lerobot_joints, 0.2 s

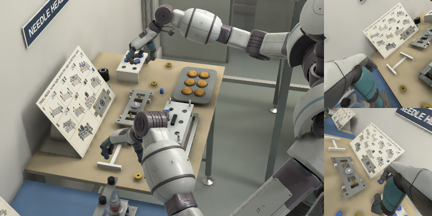R joints 39 52 -8 79 72 -71 -33, 722 -569 148, 5 2 -100, 88 46 5, 20, tips 24 30 133, 25 87 135, 8 54 93. L joints 54 33 -50 114 33 -85 41, 656 52 164, 0 1 -100, -96 27 0, 119, tips 22 14 152, 30 -130 153, 6 -130 155. Torso joints 554. Base. Camera 322 1166 1349, 14 -76 -64, -99 -15 -3
{"right_j1.pos": 38.7, "right_j2.pos": 52.0, "right_j3.pos": -8.1, "right_j4.pos": 78.6, "right_j5.pos": 72.0, "right_j6.pos": -70.7, "right_j7.pos": -32.8, "right_grip.pos": 17, "right_thumb_x.pos": 23.9, "right_thumb_y.pos": 29.5, "right_thumb_z.pos": 133.3, "right_index_x.pos": 25.2, "right_index_y.pos": 86.5, "right_index_z.pos": 135.0, "right_middle_x.pos": 8.3, "right_middle_y.pos": 54.1, "right_middle_z.pos": 92.8, "left_j1.pos": 54.4, "left_j2.pos": 33.5, "left_j3.pos": -50.0, "left_j4.pos": 114.4, "left_j5.pos": 32.7, "left_j6.pos": -84.9, "left_j7.pos": 41.0, "left_grip.pos": 100, "left_thumb_x.pos": 22.0, "left_thumb_y.pos": 14.1, "left_thumb_z.pos": 151.8, "left_index_x.pos": 29.7, "left_index_y.pos": -130.1, "left_index_z.pos": 153.0, "left_middle_x.pos": 5.8, "left_middle_y.pos": -130.5, "left_middle_z.pos": 155.0, "t1.pos": 554.0, "forward.pos": 0.0, "left.pos": 0.0, "turn_left.pos": 0.0}

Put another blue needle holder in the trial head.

{"right_j1.pos": 44.6, "right_j2.pos": 51.0, "right_j3.pos": -9.3, "right_j4.pos": 67.9, "right_j5.pos": 73.5, "right_j6.pos": -71.9, "right_j7.pos": -41.3, "right_grip.pos": 17, "right_thumb_x.pos": 24.4, "right_thumb_y.pos": 29.6, "right_thumb_z.pos": 133.6, "right_index_x.pos": 24.9, "right_index_y.pos": 86.4, "right_index_z.pos": 135.0, "right_middle_x.pos": 8.1, "right_middle_y.pos": 54.7, "right_middle_z.pos": 92.3, "left_j1.pos": 54.4, "left_j2.pos": 33.5, "left_j3.pos": -50.0, "left_j4.pos": 114.4, "left_j5.pos": 32.7, "left_j6.pos": -84.9, "left_j7.pos": 41.0, "left_grip.pos": 100, "left_thumb_x.pos": 22.0, "left_thumb_y.pos": 14.2, "left_thumb_z.pos": 151.9, "left_index_x.pos": 30.1, "left_index_y.pos": -130.0, "left_index_z.pos": 154.0, "left_middle_x.pos": 5.9, "left_middle_y.pos": -131.2, "left_middle_z.pos": 154.9, "t1.pos": 554.0, "forward.pos": 0.1, "left.pos": 0.0, "turn_left.pos": 0.0}
